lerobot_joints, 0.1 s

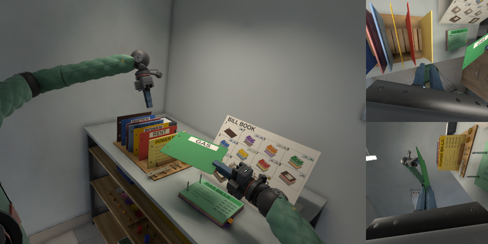R joints 65 53 -75 110 -5 37 -22, 711 -56 201, -3 99 11, 21 11 -97, 1. L joints 85 66 -68 104 -70 91 23, 732 370 286, 1 -41 -91, -31 -87 38, 14. Torso joints 567. Base. Camera 139 -436 605, 67 65 -36, 72 -68 10
{"right_j1.pos": 65.1, "right_j2.pos": 53.0, "right_j3.pos": -75.4, "right_j4.pos": 110.1, "right_j5.pos": -4.9, "right_j6.pos": 37.3, "right_j7.pos": -21.6, "right_grip.pos": 1, "left_j1.pos": 85.1, "left_j2.pos": 65.8, "left_j3.pos": -67.8, "left_j4.pos": 104.4, "left_j5.pos": -69.7, "left_j6.pos": 91.1, "left_j7.pos": 23.3, "left_grip.pos": 13, "t1.pos": 567.4, "forward.pos": 0.0, "left.pos": 0.0, "turn_left.pos": 0.0}

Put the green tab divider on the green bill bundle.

{"right_j1.pos": 65.9, "right_j2.pos": 57.3, "right_j3.pos": -77.8, "right_j4.pos": 110.4, "right_j5.pos": -5.7, "right_j6.pos": 34.3, "right_j7.pos": -16.9, "right_grip.pos": 0, "left_j1.pos": 85.1, "left_j2.pos": 67.6, "left_j3.pos": -69.9, "left_j4.pos": 105.9, "left_j5.pos": -78.7, "left_j6.pos": 88.3, "left_j7.pos": 25.9, "left_grip.pos": 13, "t1.pos": 566.4, "forward.pos": 0.0, "left.pos": 0.0, "turn_left.pos": 0.0}
